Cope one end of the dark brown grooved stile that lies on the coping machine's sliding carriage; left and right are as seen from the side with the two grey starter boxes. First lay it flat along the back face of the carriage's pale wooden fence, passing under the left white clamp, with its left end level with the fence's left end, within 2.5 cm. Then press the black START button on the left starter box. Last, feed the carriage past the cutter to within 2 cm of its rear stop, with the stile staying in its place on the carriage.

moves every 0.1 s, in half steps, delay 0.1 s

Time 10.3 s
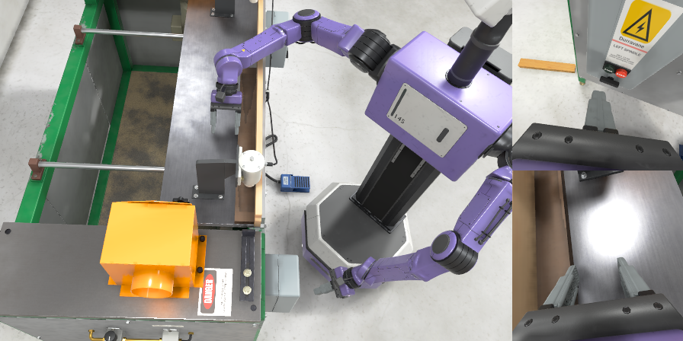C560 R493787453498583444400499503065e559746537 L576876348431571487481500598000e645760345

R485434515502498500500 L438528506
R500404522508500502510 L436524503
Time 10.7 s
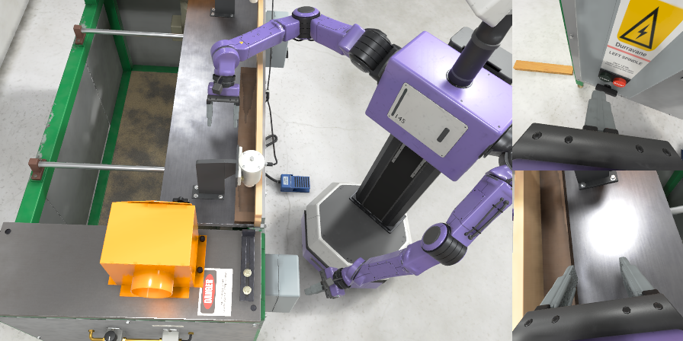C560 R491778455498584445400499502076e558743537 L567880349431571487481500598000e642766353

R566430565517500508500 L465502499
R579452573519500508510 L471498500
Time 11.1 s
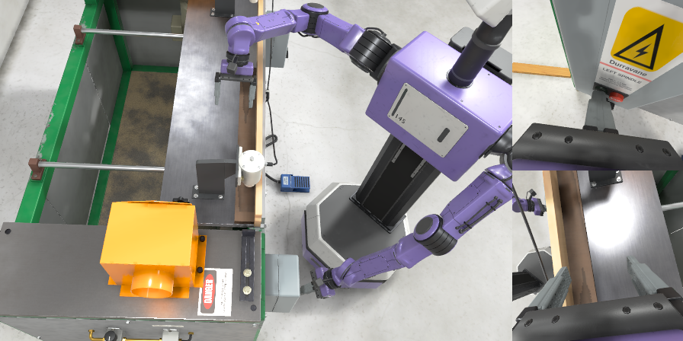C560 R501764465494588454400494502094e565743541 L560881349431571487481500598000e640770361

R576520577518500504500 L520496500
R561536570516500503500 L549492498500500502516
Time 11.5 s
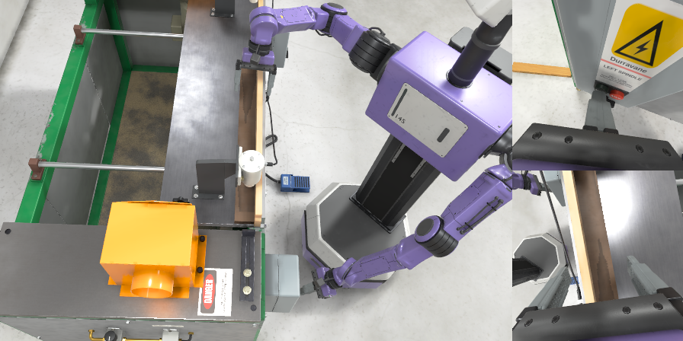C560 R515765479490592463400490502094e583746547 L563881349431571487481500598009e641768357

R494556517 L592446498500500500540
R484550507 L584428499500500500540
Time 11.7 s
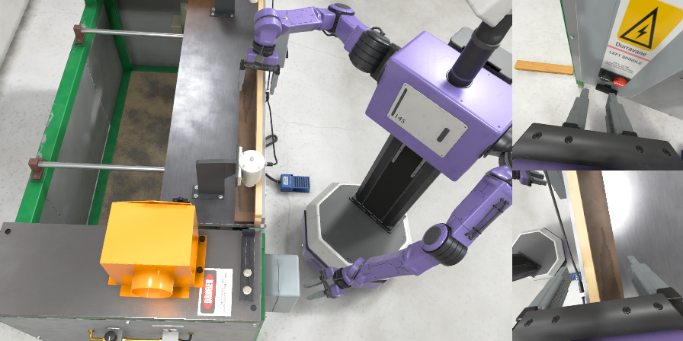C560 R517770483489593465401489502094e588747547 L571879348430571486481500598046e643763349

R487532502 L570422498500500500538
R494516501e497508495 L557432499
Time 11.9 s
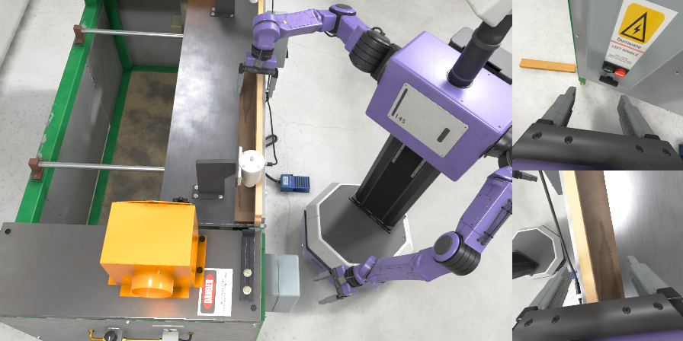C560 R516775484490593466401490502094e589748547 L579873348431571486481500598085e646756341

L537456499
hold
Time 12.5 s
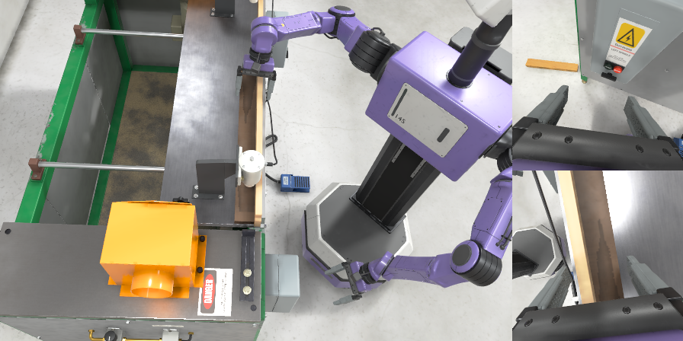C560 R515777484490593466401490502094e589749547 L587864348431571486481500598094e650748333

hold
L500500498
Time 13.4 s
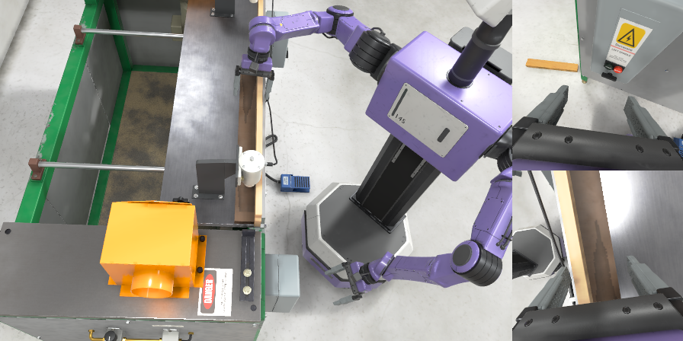C560 R513777484490593466401490502094e587748546 L587864348431571486481500598094e650748333

R447498501504502509500
R422494504505502513500
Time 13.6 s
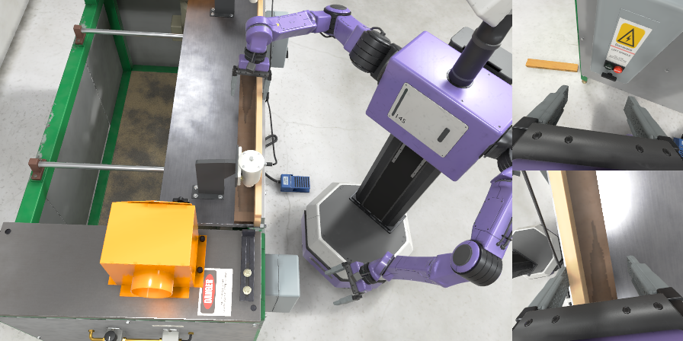C560 R511777484490594467401490502094e584748546 L587864348430570486481500598094e650748333

R401494504507502518500
R389492506508502520500
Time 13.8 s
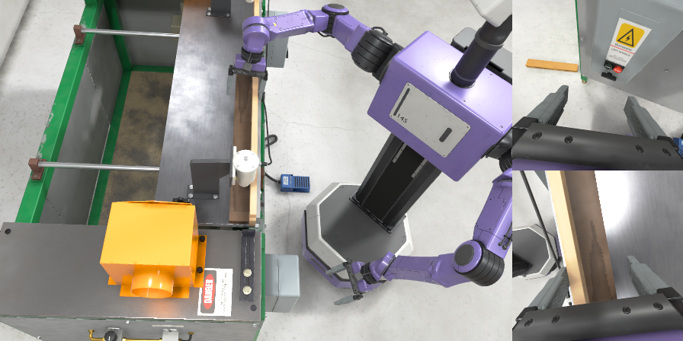C560 R506777484487594468401487502094e581747546 L588863348430570486481500598094e650748333

R389492506508502520500 L494504501
R395492505508502520500
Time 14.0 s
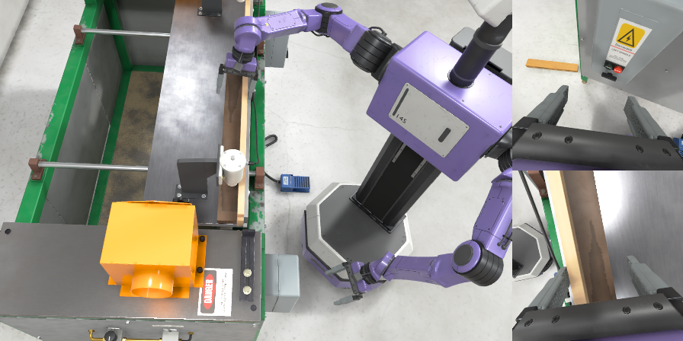C560 R497776484482594470402482503094e576746545 L587864348430571486481500598094e650748333

R404492503507502518500
R410492502507502518500 L500500500
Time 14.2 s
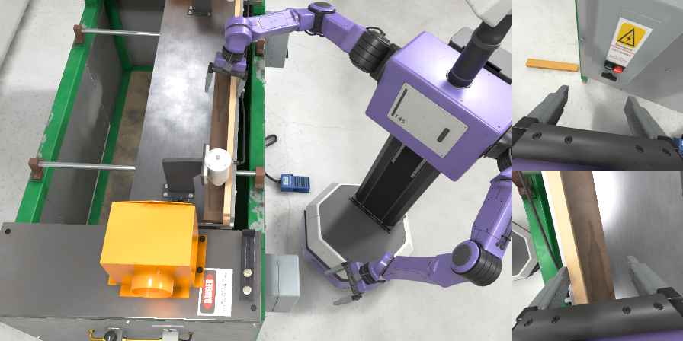C560 R488776484477593472403477503094e570744544 L587864348431571486481500598094e650748333

R410492502507502516500
R408492502507502516500
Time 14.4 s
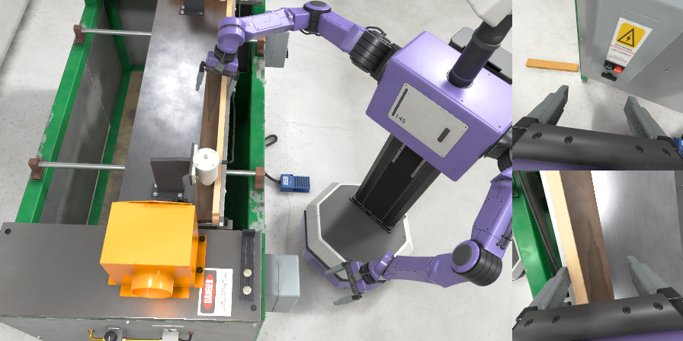C560 R480775484473593474404473503094e566742542 L587864348430571486481500598094e650748334

R404492503507502518500
R402492502507502518500
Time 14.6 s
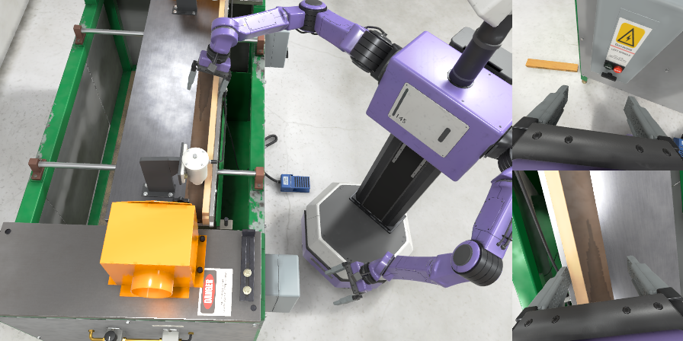C560 R473775485470592476405470504094e561740541 L587864348430570486481500598094e650748334

R402492502507502518500
R404492503509502518500
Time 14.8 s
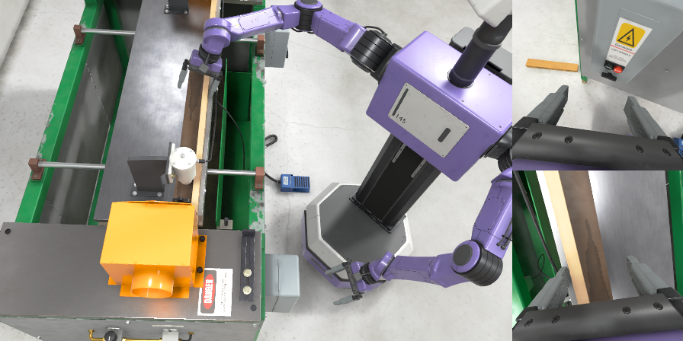C560 R465774485465591478406465504094e557737539 L587864348430571486481500598094e650748334

R405494503509502518500
R408494502507502518500
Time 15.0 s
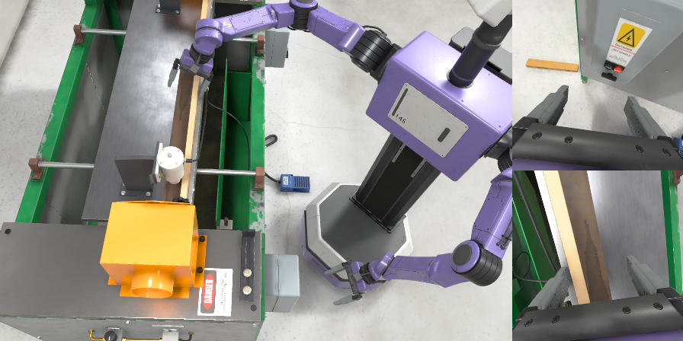C560 R457774485461590480408461504094e553734536 L587864348430571486481500598094e650748334

R408494502507500516500
R408494502507500516500
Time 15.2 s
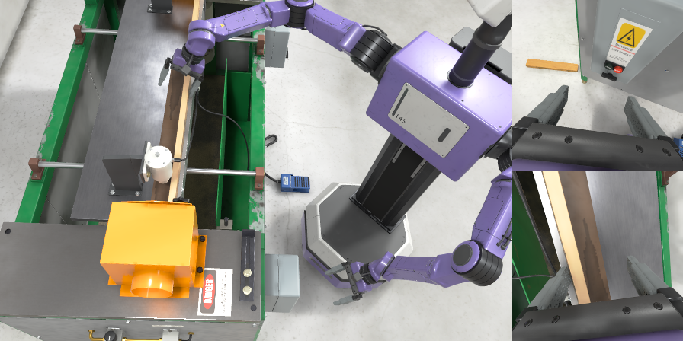C560 R450773485457589482410457504094e549730534 L587864348430571486481500598094e650748333

R406494501507502516500
R408494502507502518500
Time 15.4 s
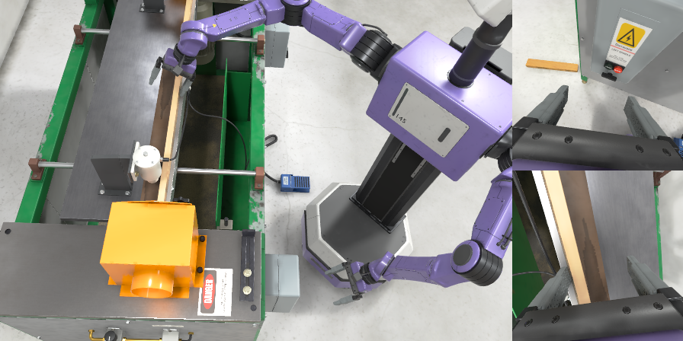C560 R442773485454587484411454503094e544724530 L587864348430571486481500598094e650748334

R412494502507502516500
R422496502507500516500
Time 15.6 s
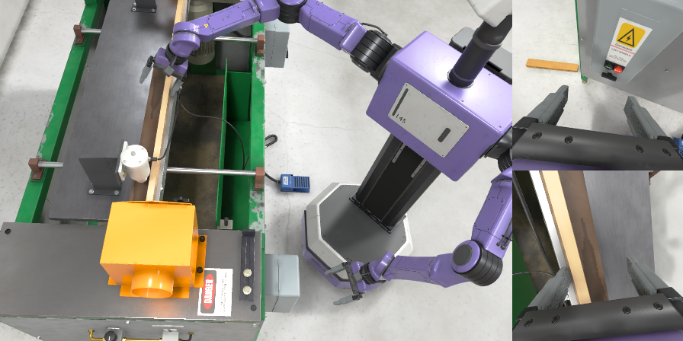C560 R435772485450585486414450503094e540718526 L587864348430571486481500598094e650748334

R434496501505500513500
R447498499504500511500
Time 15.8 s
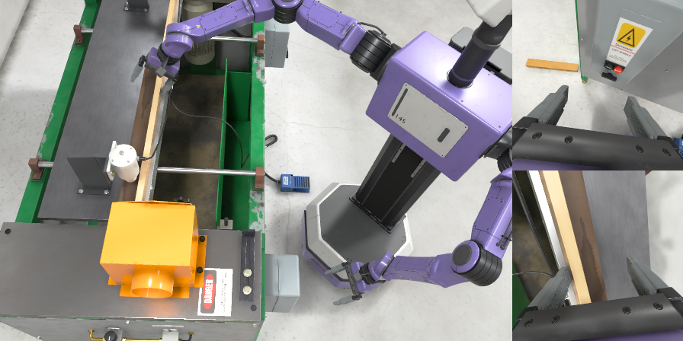C560 R428772486446584488416446502094e536713520 L587864348431571486481500598094e650748334

R461500500
R474500499503500505500
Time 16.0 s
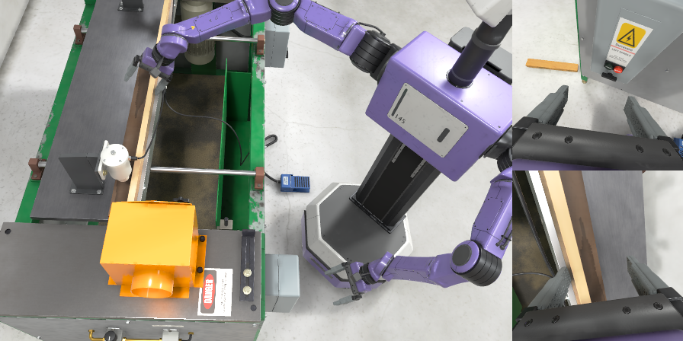C560 R423771486444582489418443502094e533711514 L587864348431571486481500598094e650748333

R486500499
hold
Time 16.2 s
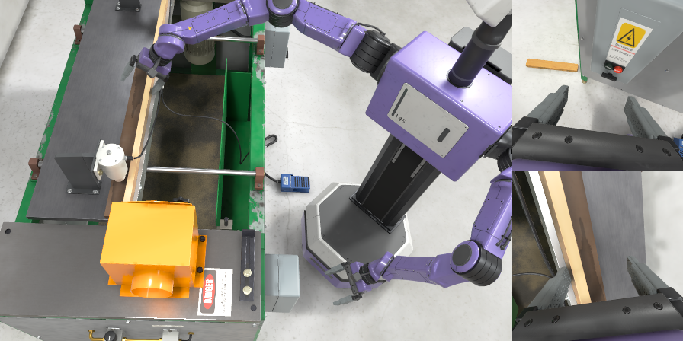C560 R421771485443582489418443501094e533711513 L587864348431571486481500598094e650748334

hold
R524480501500500500500
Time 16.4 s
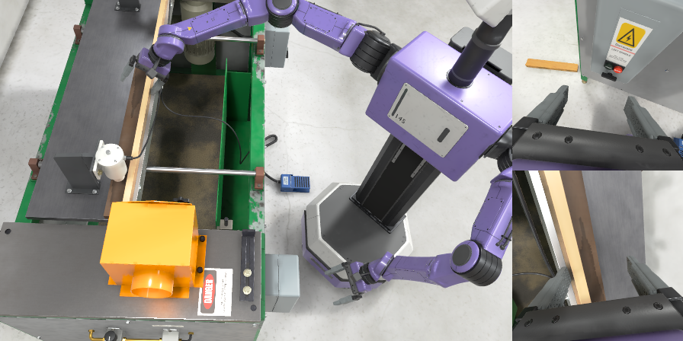C560 R421771485443582490418443501094e532711512 L587864348431571486481500598094e650748334

R553460501498500498500
R588442500495500493500
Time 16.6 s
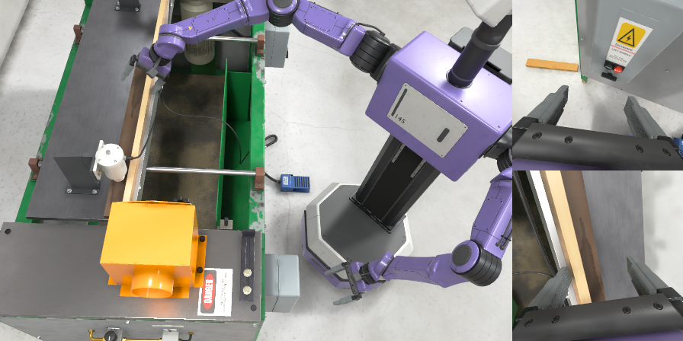C560 R423770485443582490418443501094e533711513 L587864348431571486481500598094e650748334

R607436495494498489500
R616434493493498484500
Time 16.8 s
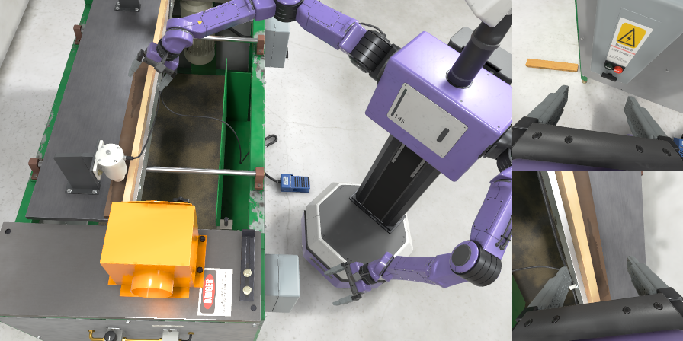C560 R431764486445583489417445502094e538713522 L587864348431571486481500598094e650748334

R613436495493498482500e546586546
R604440499493498482500
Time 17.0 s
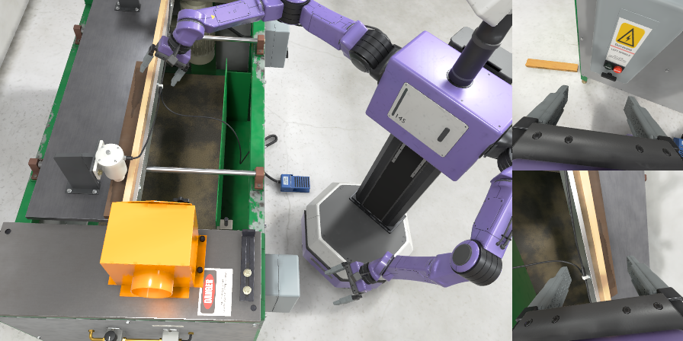C560 R441758485449585486414448502094e543722529 L587864348431571486481500598094e650748334

R592448500495498485500
R561466500
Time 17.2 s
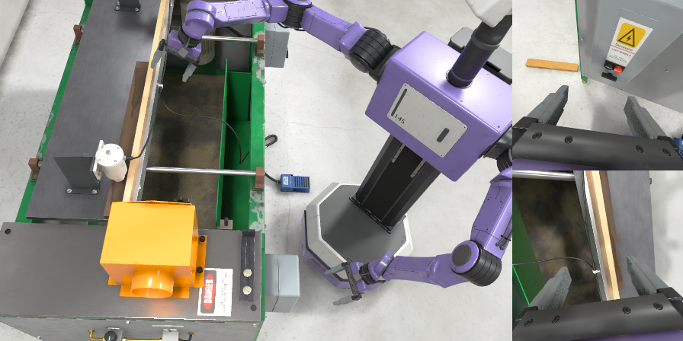C560 R450753485453587484412453502094e546728532 L587864348431571486481500598094e650748333

hold
hold
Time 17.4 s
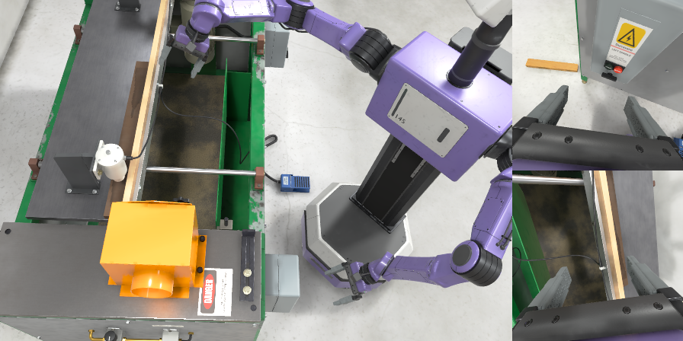C560 R456750485455588483411455503094e548731533 L587864348431571486481500598094e650748333

R500502500498500498500
hold
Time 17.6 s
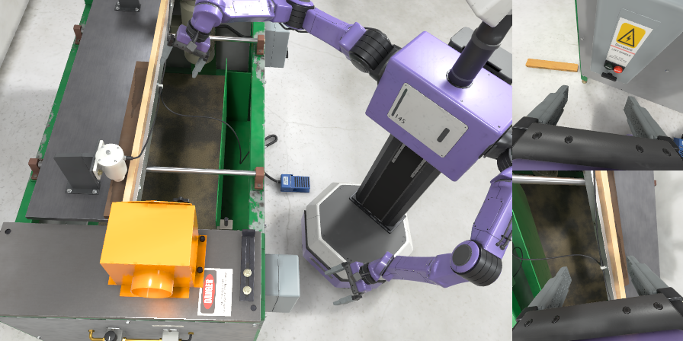C560 R456750485455588483411455503094e548731533 L587864348431571486481500598094e650748333

hold
hold
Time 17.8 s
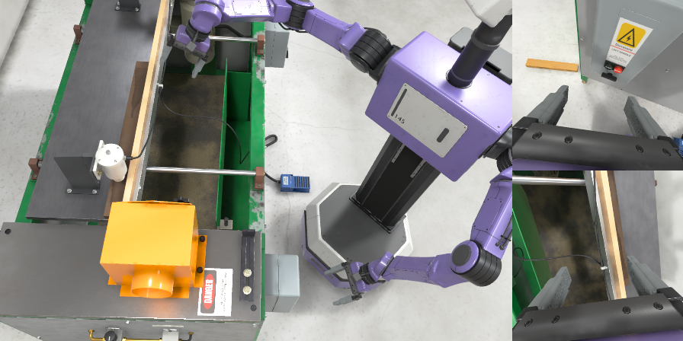C560 R456750485456588482410456503094e548731533 L587864348431571486481500598094e650748333

hold
hold
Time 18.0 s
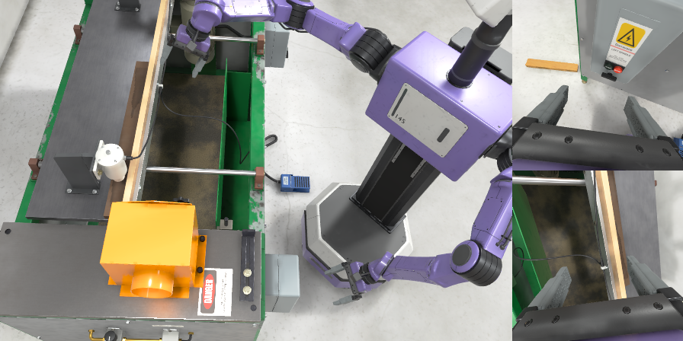C560 R456750485456588482410456503094e548731533 L587864348431571486481500598094e650748333

hold
hold
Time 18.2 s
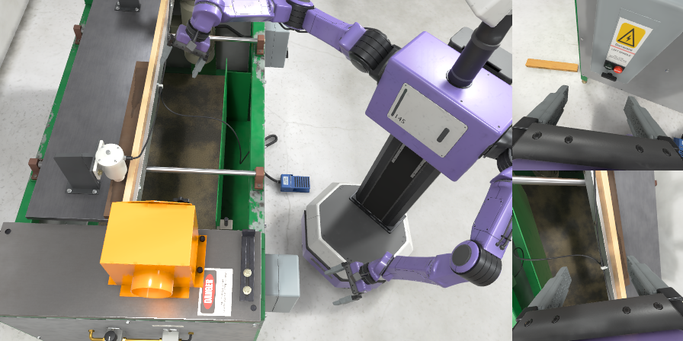C560 R456750485456588482410456503094e548731533 L587864348431571486481500598094e650748333

hold
hold
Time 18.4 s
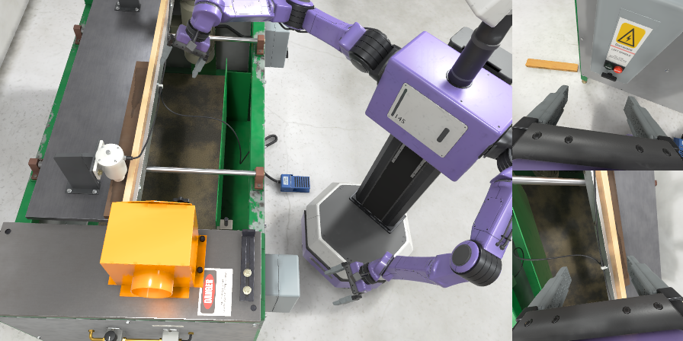C560 R456750485456588482410456503094e548731533 L587864348431571486481500598094e650748333

hold
hold
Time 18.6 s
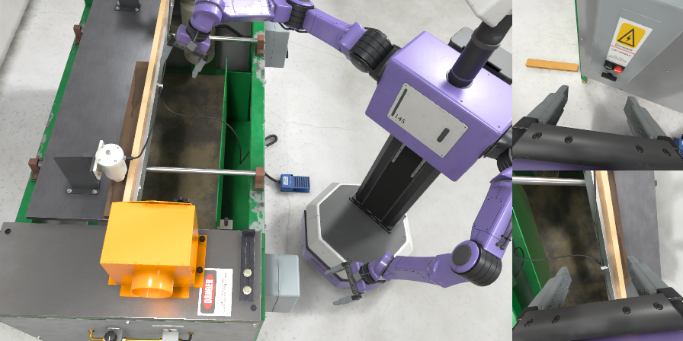C560 R456750485456588482410456503094e548731533 L587864348431571486481500598094e650748333

hold
hold
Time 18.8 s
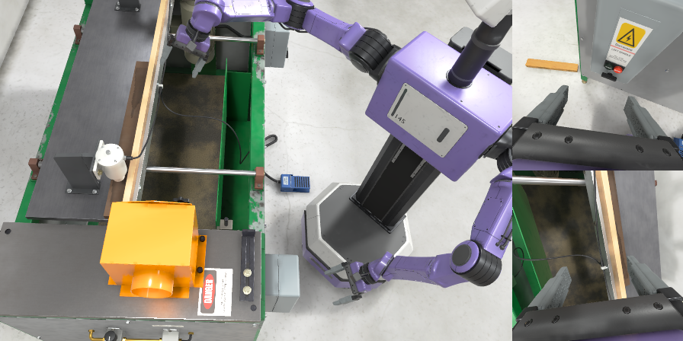C560 R456750485456588482410456503094e548731533 L587864348431571486481500598094e650748333

done
